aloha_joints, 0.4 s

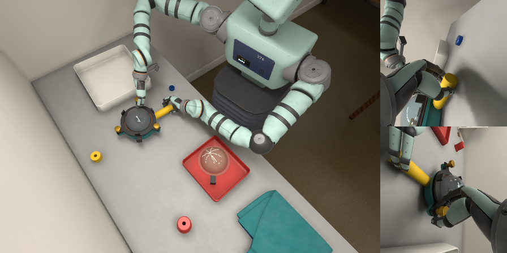R joints 60 92 -62 121 80 -46 10, 495 -320 79, 22 -27 -94, 64 77 -8, 38, tips 13 14 105, 18 65 105, 3 65 105. L joints 78 17 -83 94 38 -27 21, 412 -215 23, 36 -39 -84, 19 92 -35, 25, tips 13 -21 104, 18 -58 105, 3 -58 105. Torso joints 196. Base. Camera 816 268 979, -37 -31 -88, -66 75 1
[1.369, 0.305, -1.452, 1.632, 0.662, -0.468, 0.358, 0.31, 0.013, -0.021, 0.104, 0.018, -0.058, 0.105, 0.003, -0.058, 0.105, 1.044, 1.614, -1.080, 2.104, 1.395, -0.798, 0.178, 0.47, 0.013, 0.014, 0.105, 0.018, 0.065, 0.105, 0.003, 0.065, 0.105, 0.196, 0.000, 0.000, 0.000]

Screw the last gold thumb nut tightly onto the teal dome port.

[1.366, 0.305, -1.450, 1.634, 0.663, -0.476, 0.363, 0.13, 0.023, -0.072, 0.068, 0.016, -0.020, 0.082, 0.004, -0.035, 0.094, 1.103, 1.577, -1.095, 1.927, 1.960, -0.892, -0.424, 0.48, 0.013, 0.013, 0.105, 0.018, 0.065, 0.105, 0.003, 0.066, 0.105, 0.196, 0.000, 0.000, 0.000]
